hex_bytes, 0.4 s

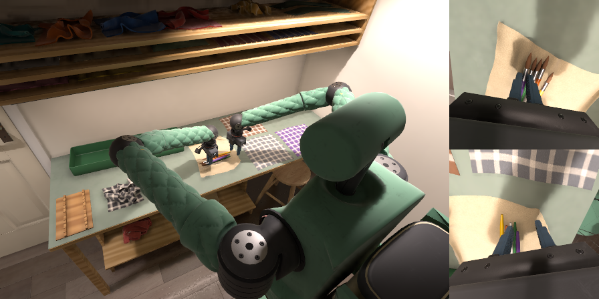R 103 978 1056, 0 100 0, 71 0 -71, 45. L -44 1003 985, 0 100 0, -52 0 85, 10. Base. Camera 1045, 3 68 74, 100 -4 0

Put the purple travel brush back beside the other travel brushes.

7D79947F97F87FBB28A867958E482C81680C85CFF5800800800
